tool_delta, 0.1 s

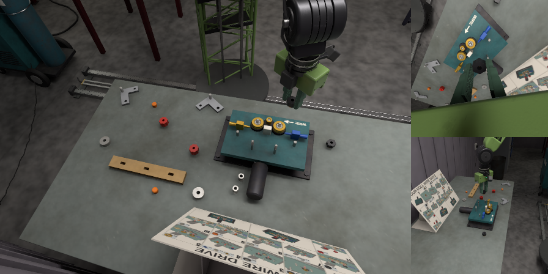R 167 570 454, 0 100 0, 61 -1 -79, 26. Base. Camera 1648, -8 84 54, 100 10 0

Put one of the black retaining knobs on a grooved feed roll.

R508480538501501462489 B500500500
